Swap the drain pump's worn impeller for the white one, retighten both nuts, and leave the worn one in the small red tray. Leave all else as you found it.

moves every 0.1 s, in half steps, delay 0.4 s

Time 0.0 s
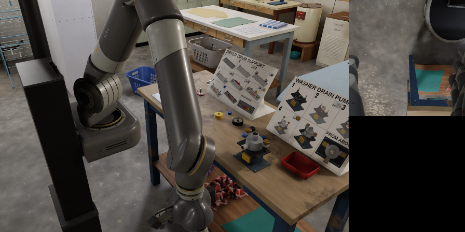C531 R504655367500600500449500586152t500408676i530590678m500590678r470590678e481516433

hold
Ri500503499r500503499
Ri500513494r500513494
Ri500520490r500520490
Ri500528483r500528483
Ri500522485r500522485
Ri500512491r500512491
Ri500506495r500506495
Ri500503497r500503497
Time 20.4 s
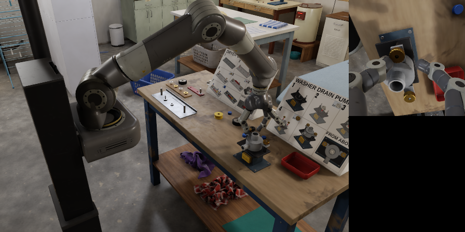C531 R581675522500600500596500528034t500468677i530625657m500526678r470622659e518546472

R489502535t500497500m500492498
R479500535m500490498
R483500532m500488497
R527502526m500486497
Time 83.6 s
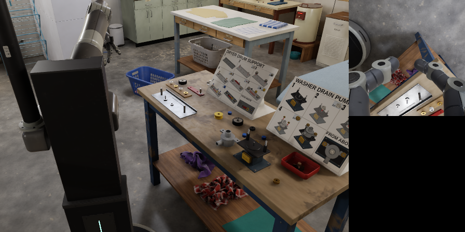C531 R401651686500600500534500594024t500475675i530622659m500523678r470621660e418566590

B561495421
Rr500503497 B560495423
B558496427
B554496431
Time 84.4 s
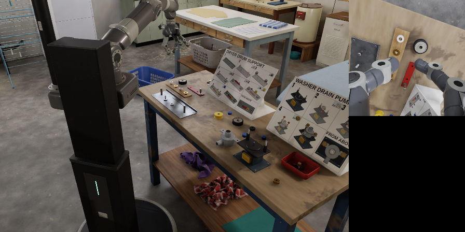C531 R501652722500600499573500568024t500475675i530622659m500523678r470625657e473567629

B529498464
R496498499 B522499473
B514499482
R494500501 B506499491
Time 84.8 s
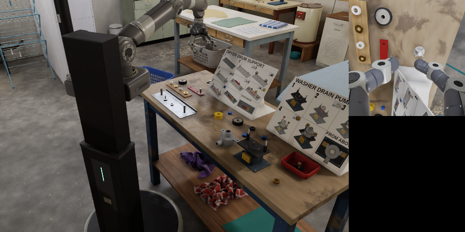C531 R540652723500600499584501555024t500475675i530622659m500523678r470625656e497567635

hold
hold
hold
hold
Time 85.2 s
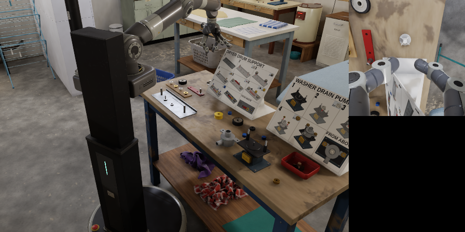C531 R553652722500600500587501550024t500475675i530622659m500523678r470625656e505567638

hold
hold
hold
hold
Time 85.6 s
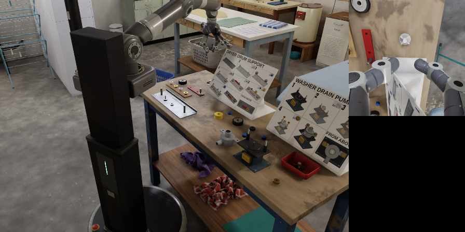C531 R553652722500600500587500550024t500475675i530622659m500523678r470625656e505566637

R500518498 B500500500
R501540494500498500500
R501566490500494500500
R504584488500492500500
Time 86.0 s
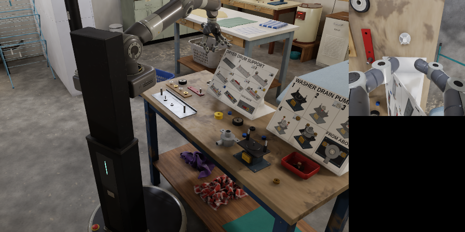C531 R553652722500600500587500550024t500475675i530622659m500523678r470625656e505566637

R502602486500490500500
R502606486502488500500
R502598488502490500500
R504580488502492498500
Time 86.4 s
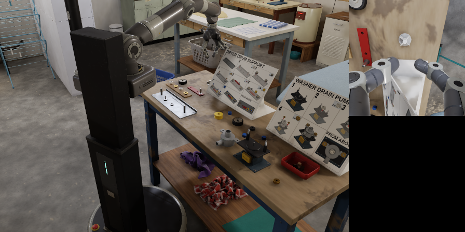C531 R553665720500600499585501553024t500475675i530622659m500523678r470625656e507571637

R503560492
R501542494500498500500
R501522496
hold
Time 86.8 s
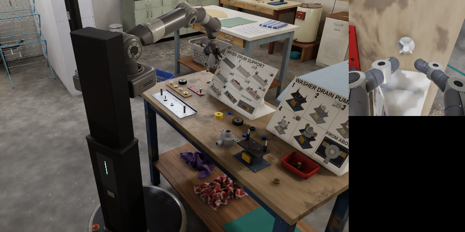C531 R554686717500600500580500559024t500475675i530622659m500523678r470625656e510580637

hold
hold
R500518502e503514494
R500536502
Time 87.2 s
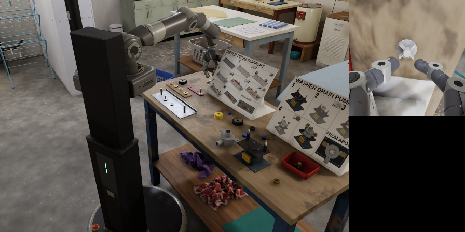C531 R554692716500600500580501560024t500475675i530622659m500523678r470625656e510584637

R500546500500502500500
R500542500
R500534500
R500522500
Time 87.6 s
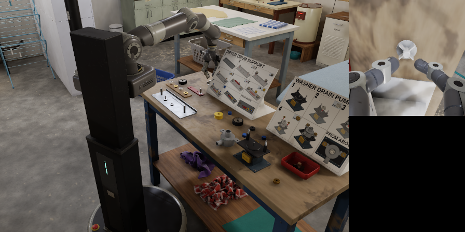C531 R554696716500600500580500560024t500475675i530622659m500523678r470625656e511587637

R500512500
hold
hold
hold
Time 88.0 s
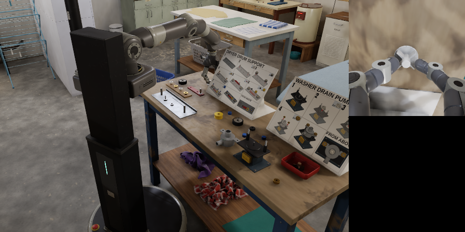C531 R554704716500600500580501559024t500475675i530622659m500523678r470625656e510593639

R500500500500498500500t500504500i500503498m500496500
hold
R500500500500498500500m500496500
Rt500503500m500495500
R498498500500498500500t500503500
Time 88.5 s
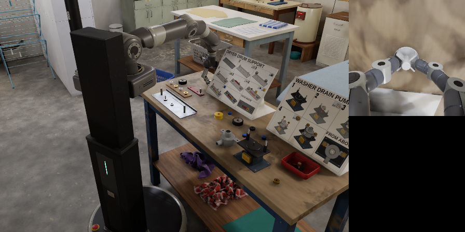C531 R554704717500600500580500560023t500476675i530623659m500522678r470625656e510593639

Rt500503501m500495500
R500490500500498500500t500499501m500499500
R502478500t500507498i500497503m500488495r500496503
R500464500t500514494i500493506m500477489r500493506
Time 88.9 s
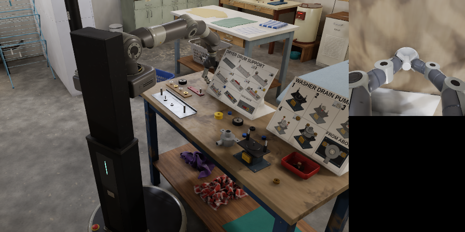C531 R554704717500600500579500561014t500480675i530624657m500517678r470625656e510593639

R498458498t500520490i500493506m500471484r500493506
R500458500t500517492i500492506m500475488r500492506
R500468500t500512496i500492506m500482493r500492506
R500484500t500509497i500492506m500485494r500492506
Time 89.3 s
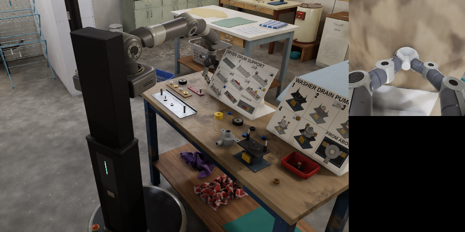C531 R554700717500600500579500562010t500481676i530622659m500514677r470622659e510589638

Ri500492505r500492505
Ri500492505r500492505
Ri500492505r500492505
R500496500i500492505r500492505
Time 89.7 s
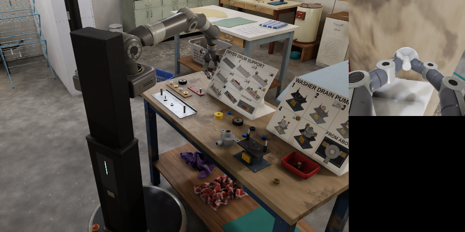C531 R554693717500600500579500562009t500482675i530612667m500514678r470612666e511584637

R500480500i500493504r500492504
R500458500
R500436498
R498420498i500498500r500497501
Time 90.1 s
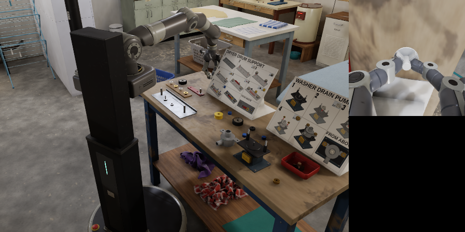C531 R554693717500600500579500562010t500482675i530603673m500514678r470603673e510584637

R500404500t500511496m500483493e496446483
R500392500i500498501
R500386500t500513495i500498501m500479491
R498386500t500515494m500476489
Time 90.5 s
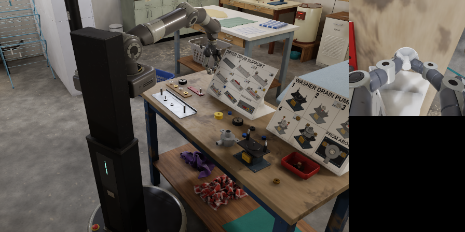C531 R554679717500600500579500562010t500482675i530598675m500514678r470597675e510575635

R501388496t500517492m500473486
R502392488t500520491m500470484
R505404462t500522490m500467482
R509420435500500500500e503426438
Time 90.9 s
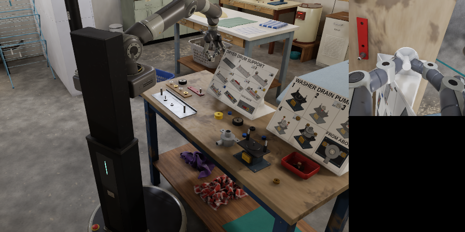C531 R554655717500600500579500562009t500482675i530595676m500514677r470595676e508562632

R511440409
R513458395t500521490
R514474389
R512484389
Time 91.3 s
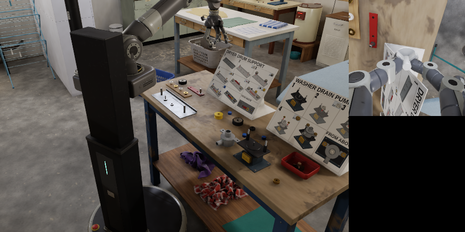C531 R555634709501600501579499562008t500483675i530595676m500514677r470595676e506548624

R514492385
R514496385
R514500387e486460425
R514502387500500500500e486466429
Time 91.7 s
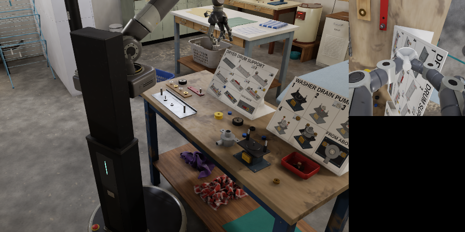C531 R558627685501600501579499562008t500483675i530595676m500514677r470595676e505532605

R514506387e481468435
R512508387e480472441
R512510387e479478447
R514512387e479482449
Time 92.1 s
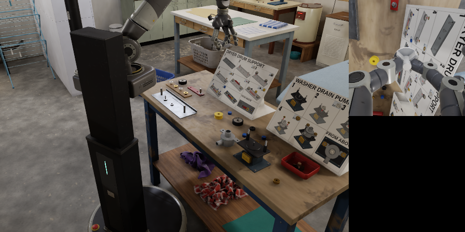C531 R562627660501600501579498562008t500483675i530595676m500514677r470595676e502522588

R514514387
R514514387
R514516387
R514518389
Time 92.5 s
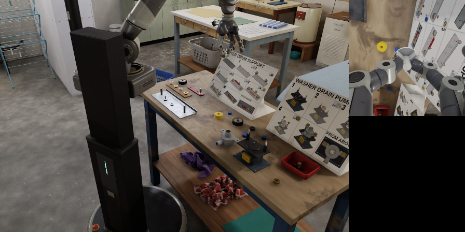C531 R565629635501600501578498562008t500483675i530595676m500514677r470595676e497517576

R512520389
R514520389
R514522389e496502455
R514522389e498504453
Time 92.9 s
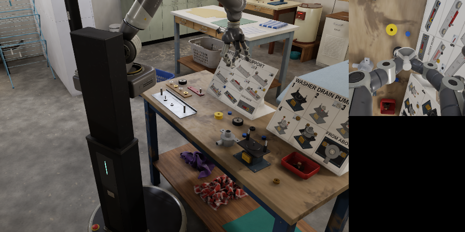C531 R568633610501600501579499562008t500483675i530595676m500514677r470595676e494514566

R514524387e498506455
R511524391
R511526391500502498500
R514528389t500519492i500499500m500470485r500499501
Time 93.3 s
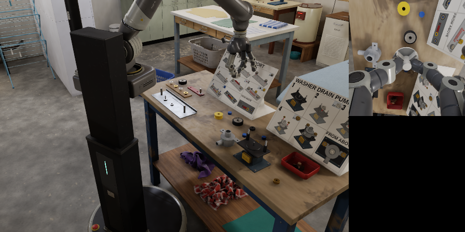C531 R571638585501600501579499562008t500483675i530595676m500514677r470595676e493515556

R514528389t500518492m500471486
R513530391t500516493i500499500m500475488r500498501
R513530395m500473487r500499500
R510530396t500512495i500499501m500480491r500498501e509528447
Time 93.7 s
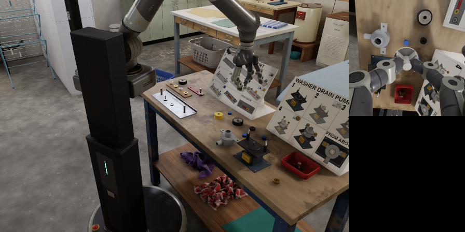C531 R575644561501600502579498561008t500483675i530595676m500514677r470595676e494517547

R509530406t500509497m500485494r500499500
R510530417r500501500
R510528429i500501500
R509526439
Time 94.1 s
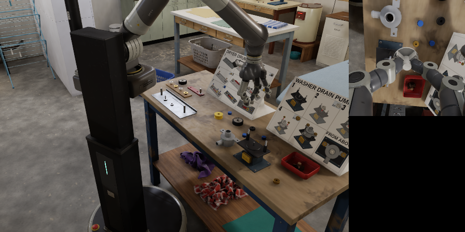C531 R578650537501600502579498561009t500482675i530594676m500514678r470593677e497523536

R505526448
R502524458
R504520472
R502518484
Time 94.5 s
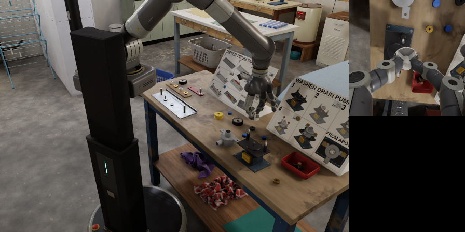C531 R580657520501600502579498561009t500482675i530594677m500514678r470594677e499530528

hold
R498502498500500498500
hold
hold
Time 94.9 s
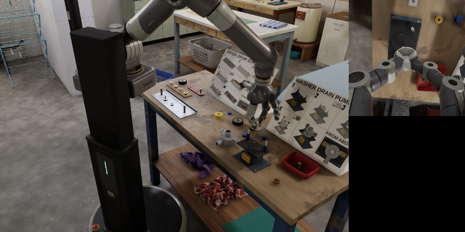C531 R581662514501600502579498561009t500482675i530595677m500514678r470594677e501534524

R500516500
R498532498
R497544494502498498500
R497550494
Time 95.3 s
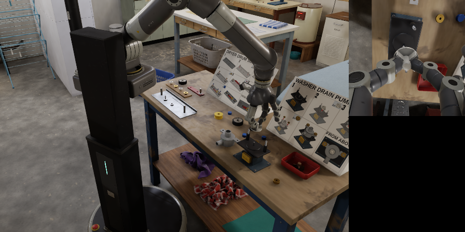C531 R581662513502600502579497561009t500482675i530595677m500514678r470594677e501534524

R497548495
R500538500t500511496m500483493
R500528502t500510496m500485494
R498520500
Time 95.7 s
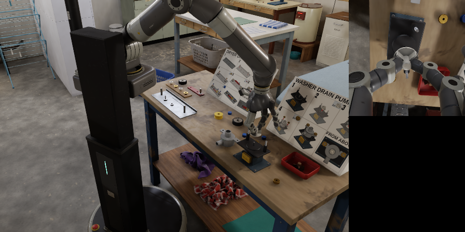C531 R580671512503600503578496562009t500482675i530595677m500514678r470594677e503538521

R498512500
R500508500
R500510500
R500512500
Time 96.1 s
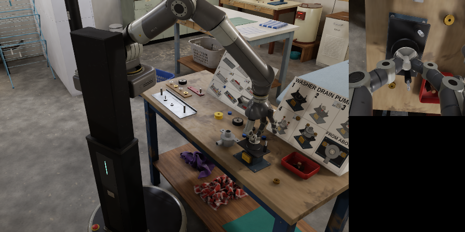C531 R580678512503600503578496562009t500482675i530595677m500515678r470594677e506542520

R500516500
R500516500
R500514502
R500512502
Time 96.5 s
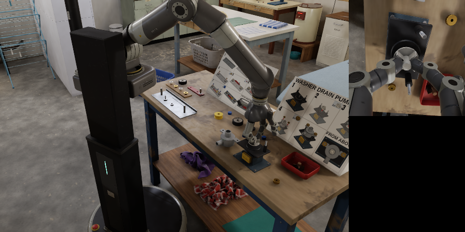C531 R580680512503600503578496562009t500482675i530595677m500515678r470594677e507543520

R500508500
hold
Rt500512495i500500499m500481492
Rt500514494m500478490
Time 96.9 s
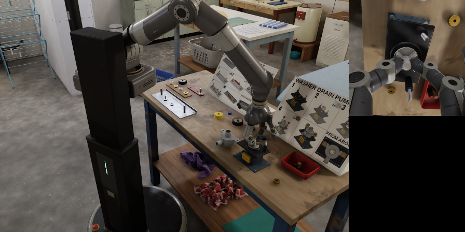C531 R580684512503600503578496562009t500482675i530595677m500515678r470594677e508545520

Rt500511495m500482492
Rt500504499i500501500m500494498
R500502500500502500500t500499500m500501500
Rt500498500i500500501m500502500
R500500500500502500500t500496500m500503500
R500486500t500496500m500504500
R498466502t500486500i500514492m500514500r500515492
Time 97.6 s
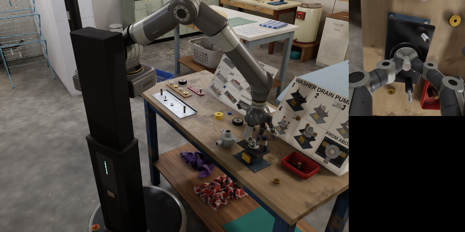C531 R580684512503600503578496562010t500482675i530595676m500515678r470594677e508545520

R495446505500502500500t500488500i500517491r500520488e477468505
R492436515i500517490r500521487
R479444535500504502500t500496500i500514490r500516489
R463464559500504502500r500511491
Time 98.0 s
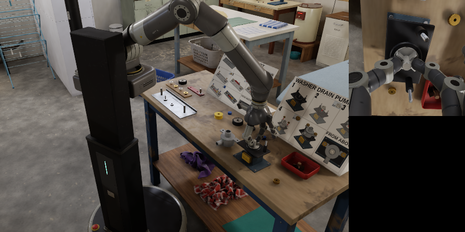C531 R580682512503600503579496561018t500478675i530595677m500519678r470595677e507543520

R453492578497504504500i500508494r500507494
R446514585497506504500
R448530586r500503497
R450538580499504504500i500506495r500505496
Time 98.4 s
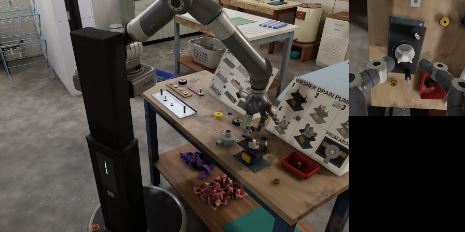C531 R577670518503600503581496559041t500467675i530614666m500531678r470620661e501533525

R458542567499504504500
R468540554498504502500
R477536535e518510515
R485528520500502502500i500502498
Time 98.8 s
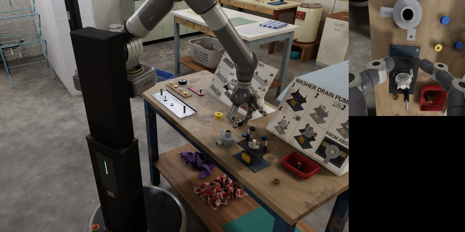C531 R565673536502600501583498556041t500467675i530620661m500531678r470620661e502528535

R493516507
hold
hold
hold
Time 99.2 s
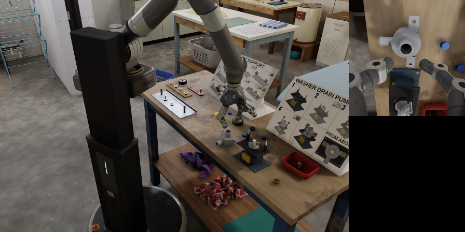C531 R558682546500600500584500554041t500467675i530623659m500531678r470623658e506530540

R502518500i500503497
R502536500
R502544502
R500542500
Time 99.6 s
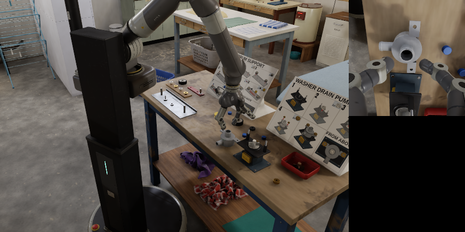C531 R558683547500600500584500554041t500467675i530623659m500531678r470623658e506530540

R498534500
R500522500
R500510500
hold
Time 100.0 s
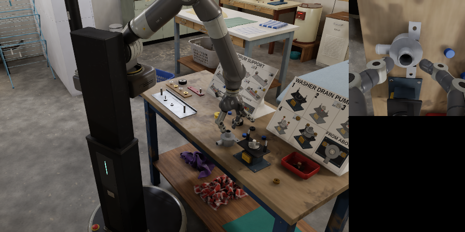C531 R558691547499600500584501554041t500467675i530622659m500531678r470623658e512536540

hold
Rt500503500i500502498m500496500r500501498
R500500500500498500500t500511500m500488500
hold
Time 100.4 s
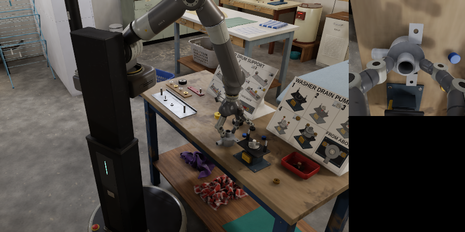C531 R558695547500600500584500554041t500467675i530622659m500531678r470623658e514538540

R500500500500498500500t500502500m500496499
Rt500508497i500501499m500486494r500502498
R500498500500498500500t500517494i500497502m500473488r500499501
R500490500t500523491i500494505m500466484r500496503
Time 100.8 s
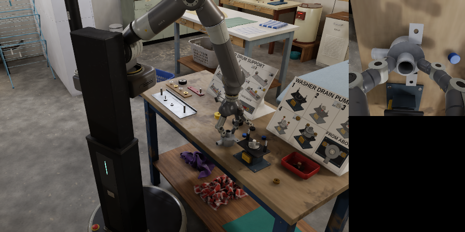C531 R558695547500600500584500554027t500473676i530621660m500523679r470620661e514538540

R498478500i500493505r500494504
R498464500t500523491i500495504m500467485r500494505
R500456500i500495503r500497502
R500460500i500494504r500499500
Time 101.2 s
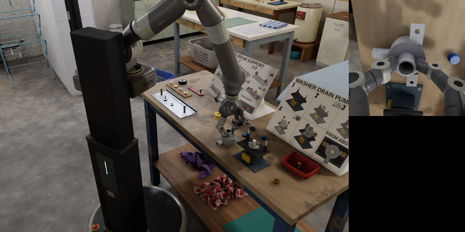C531 R558694547500600500583500556024t500474675i530616665m500521677r470617664e513537540

R498470500
R500484500i500494503r500496503
Rr500493504
Ri500496502r500494503
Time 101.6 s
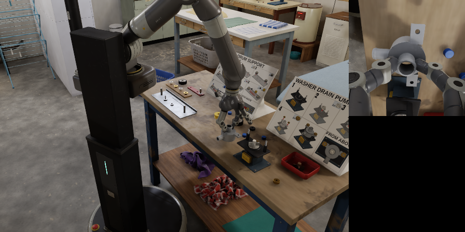C531 R558686547500600500583500556023t500475675i530609669m500522677r470609670e508532540

Ri500494503r500499500
R500496500i500494503r500498501
R500480500r500496502
R503460496i500496501
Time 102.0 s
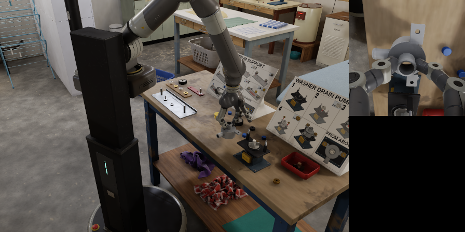C531 R558684547500600500583500556023t500475675i530603673m500522677r470602673e507530540

R508438489
R513422478i500498501r500497501
R526414457
R537418439
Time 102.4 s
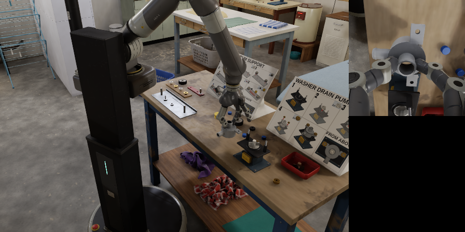C531 R558679546500600500583500556023t500475675i530596676m500522677r470599675e504528540

R547434424502502500500r500498501e482500469
R552454414e497516463
R552476414500502502500e513528463
R547494422
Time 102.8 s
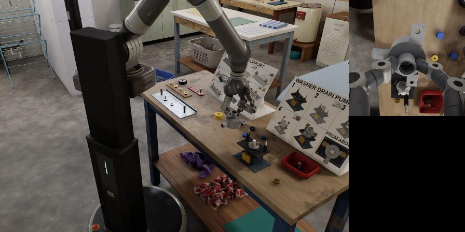C531 R564662538500600500583500556023t500475675i530595676m500522677r470596676e495521538

R541512435500504500500
R532526448
R519538468
R508542487
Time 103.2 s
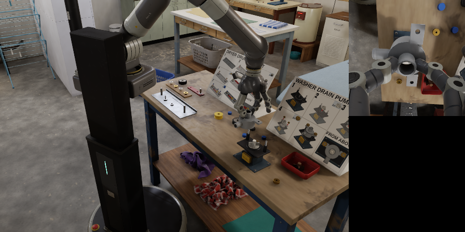C531 R575655520499600501584501555023t500475675i530595676m500522677r470595676e497527530

R502536498
R500524502
R498512502
hold
